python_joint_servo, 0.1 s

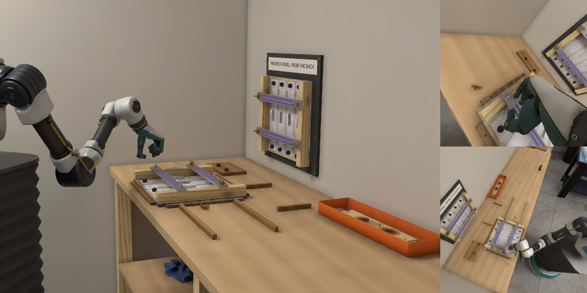R joints 29 7 100 -8 -94 21, 546 -312 88, -1 0 -100, 90 -43 -1, 17, tips 17 23 106, 17 67 108, 6 43 74, -10 40 66, -22 39 59. Torso joints 356. Base. Camera -1306 -1205 509, 93 31 -18, 32 -95 1
arm.servo_j([0.515, 0.127, 1.753, -0.133, -1.648, 0.366])
arm.gripper.move(0.017)
arm.move_thumb(0.017, 0.023, 0.106)
arm.move_index(0.017, 0.067, 0.108)
arm.move_middle(0.006, 0.043, 0.074)
arm.move_ring(-0.010, 0.040, 0.066)
arm.move_little(-0.022, 0.039, 0.059)
torso.move(0.356)
base.move(0.000, 0.000, 0.000)

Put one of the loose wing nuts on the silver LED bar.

arm.servo_j([0.543, 0.074, 1.686, -0.120, -1.582, 0.275])
arm.gripper.move(0.015)
arm.move_thumb(0.017, 0.025, 0.107)
arm.move_index(0.018, 0.065, 0.107)
